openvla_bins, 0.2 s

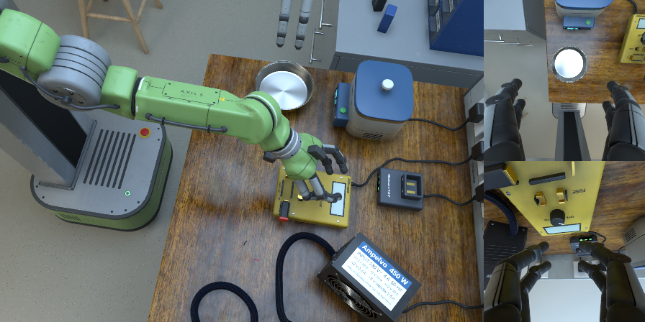R 192 45 849, 67 49 56, 31 -87 39, 45, tips 18 -31 146, 18 31 147, -18 31 147, -18 -31 147. L 107 -304 823, -2 40 92, -15 90 -40, 126, tips 18 74 147, 18 -74 147, -18 -74 147, -18 74 147. Camera 894, 2 -40 -92

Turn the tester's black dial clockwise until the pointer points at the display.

128 129 131 128 128 128 92 128 128 128 128 128 128 128 128 128 128 128 128 128 129 131 128 128 128 255 128 128 128 128 128 128 128 128 128 128 128 128
